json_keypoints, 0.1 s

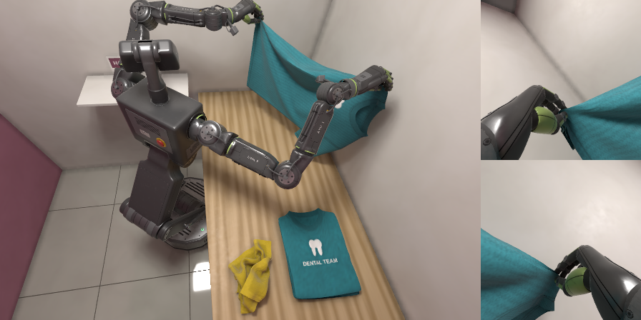R 408 -677 558, 56 -64 -52, 53 -20 82, 0, tips 14 42 123, 21 57 126, 4 57 126, -12 49 122, -27 51 109. L 571 -110 554, 73 -32 -61, -54 30 -79, 0, tips 20 -49 121, 24 -62 126, 4 -51 123, -13 -52 121, -28 -53 109. Base. Camera -418 -557 1020, 52 23 -82, 50 -86 7
{"right": {"points": [340.9, -599.8, 620.8, 402.4, -675.0, 549.6, 413.3, -679.2, 566.3], "thumb": [14.3, 41.6, 123.1], "index": [21.3, 57.2, 126.2], "middle": [4.3, 56.9, 125.9], "ring": [-12.3, 49.3, 121.9], "little": [-27.1, 50.9, 109.3]}, "left": {"points": [484.3, -72.0, 626.9, 566.0, -107.4, 545.8, 576.7, -113.3, 561.7], "thumb": [20.0, -48.7, 120.5], "index": [23.7, -61.6, 126.4], "middle": [4.1, -51.5, 122.6], "ring": [-12.7, -51.7, 121.5], "little": [-27.5, -53.2, 109.3]}, "base": [0.0, 0.0, 0.000]}

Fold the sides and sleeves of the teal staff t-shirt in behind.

{"right": {"points": [354.0, -589.7, 621.2, 417.4, -663.2, 550.0, 428.2, -667.1, 566.4], "thumb": [17.8, 58.4, 116.5], "index": [20.1, 43.5, 121.2], "middle": [4.6, 49.6, 122.4], "ring": [-12.3, 49.2, 121.9], "little": [-27.0, 50.8, 109.3]}, "left": {"points": [485.4, -59.4, 627.7, 567.9, -92.6, 546.5, 578.8, -98.3, 562.3], "thumb": [21.0, -78.7, 100.7], "index": [19.1, -33.8, 114.2], "middle": [4.7, -45.7, 119.5], "ring": [-12.7, -51.6, 121.5]}, "base": [0.3, -0.8, -0.021]}
